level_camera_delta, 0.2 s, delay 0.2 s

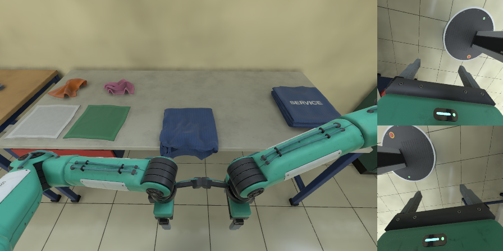R 134 573 186, 0 100 0, 0 0 100, 100. L -64 573 186, 1 100 0, -1 0 -100, 100. Base. Head 0 46. Camera 1475, 0 72 70, 100 0 0

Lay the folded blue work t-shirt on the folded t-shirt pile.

R495503513509500500500 L493503513509500500500 B500500500
